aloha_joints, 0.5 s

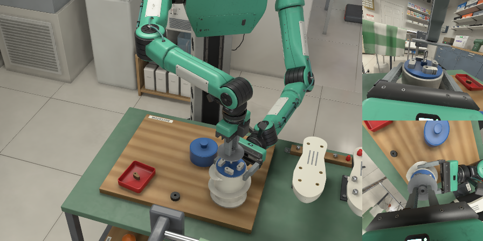R joints 90 13 -89 50 -91 91 -6, 777 -117 229, -1 1 -100, -68 73 1, 25. L joints 40 4 -45 66 96 -10 113, 778 -111 142, 68 -73 0, -73 -68 0, 98. Torso joints 656. Base. Camera 1753 -401 1184, -76 10 -64, 14 99 -1
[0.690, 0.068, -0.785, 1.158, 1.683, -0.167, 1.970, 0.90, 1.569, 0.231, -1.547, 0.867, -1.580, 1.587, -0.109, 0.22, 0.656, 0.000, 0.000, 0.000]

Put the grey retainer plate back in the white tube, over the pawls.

[0.695, 0.071, -0.792, 1.154, 1.679, -0.169, 1.981, 0.73, 1.553, 0.215, -1.553, 0.843, -1.590, 1.564, -0.117, 0.00, 0.655, 0.000, 0.000, 0.000]
